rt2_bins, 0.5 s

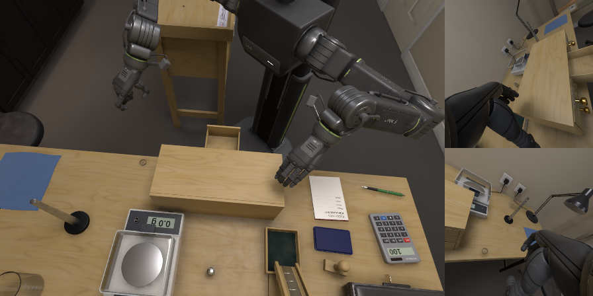R 616 -41 1089, -1 -1 -100, 99 10 -1, 33, tips 13 8 94, 13 69 93, 5 37 62, -9 34 56, -18 33 50. L 411 394 1086, 0 0 -100, -100 0 0, 81, tips 13 10 103, 18 -89 104, 3 -90 105, -11 -90 102, -24 -88 86. Camera 737 478 1646, -34 -37 -86, -76 65 2

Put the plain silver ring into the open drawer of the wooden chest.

0 167 160 56 128 128 159 183 128 131 128 128 127 128 128 127 128 129 128 128 129 128 127 128 128 128 128 128 128 0 128 128 128 128 128 128 128 128 128 128 128 128 128 128 128
